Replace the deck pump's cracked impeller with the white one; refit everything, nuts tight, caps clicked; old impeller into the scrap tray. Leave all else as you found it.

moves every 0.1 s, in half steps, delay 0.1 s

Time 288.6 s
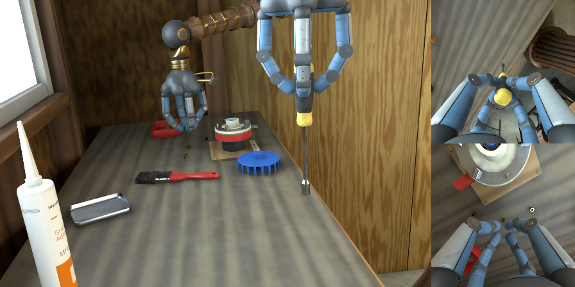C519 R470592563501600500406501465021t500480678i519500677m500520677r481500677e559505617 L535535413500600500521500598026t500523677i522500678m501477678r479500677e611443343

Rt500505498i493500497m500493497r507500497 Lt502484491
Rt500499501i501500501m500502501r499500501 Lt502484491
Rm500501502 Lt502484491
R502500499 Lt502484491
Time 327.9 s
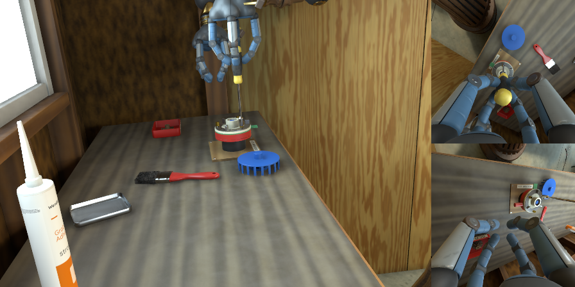C519 R495561603503590458435469430030t500475679i524500679m500525679r475500679e596498653 L512540542501600499471500404026t500523677i522500677m500477678r479500677e554460446

L504496499501596502500t501480488
Re489500495 L506496498501596502500t501480488e500502510
L505496496500596500500t501480488
L503496498500594500500t501480488e500506510
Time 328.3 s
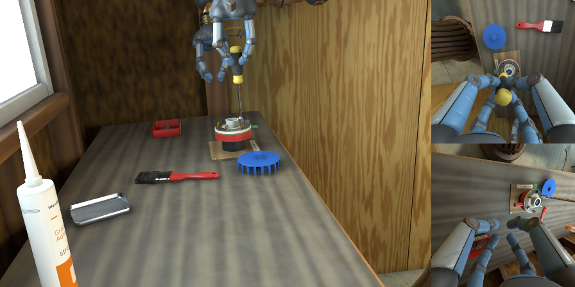C519 R495561603503590457435469430030t500475679i524500679m500525679r475500679e596498653 L513540542501600499414500448026t500523677i522500677m500477678r479500677e554460446

R502496499 L504498499500594500500t501480488e500504510
L504498499501596502500t501480488
L503496498501596502500t501480488e499502506
L502496496500596500500t501480488
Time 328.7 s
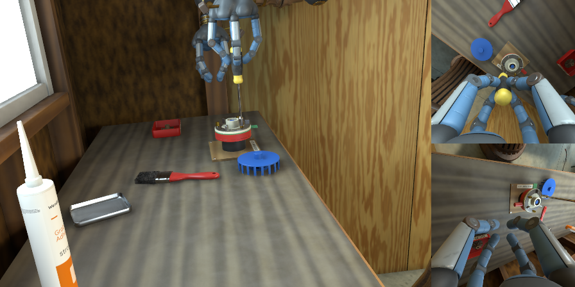C519 R494561604503590457435469430030t500475679i524500679m500525679r475500679e596498653 L513540542500600499402500518026t500523677i521500677m500477678r479500677e554461445

L503498498500598500500t501484491i479498488m501526484r518501490e500504507
L505498496501596502500t500494497i492499496m500511495r507500497
L505498496501594502500t500501500i501500500m500499500r499500500e498504507
L503498498500566500500t500501500i501500500r499500500
